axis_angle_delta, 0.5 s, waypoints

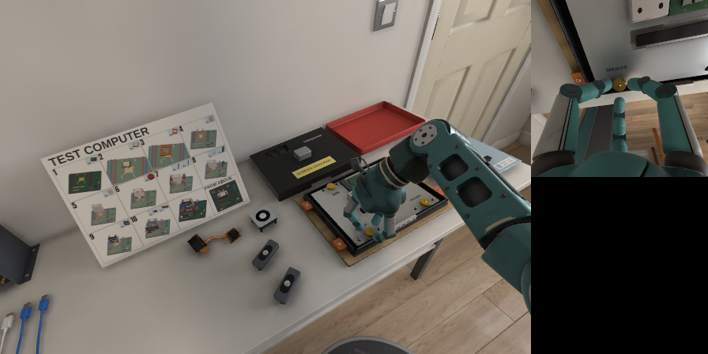R 279 152 55, 0 -1 -100, 14 -99 1, 28, tips 0 -22 153, 20 11 153, -20 11 152. Base. Camera -114 183 559, 65 36 -67, 37 -92 -13

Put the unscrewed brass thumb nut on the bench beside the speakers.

position: 0.0 0.1 -0.2; rotation: 0.00 0.00 -1.00 48.1; gripper: 2.7; thumb: 0.0 0.0 0.0; index: 0.0 -0.1 0.0; middle: 0.0 0.0 0.0
base: 0.0 0.0 0.0
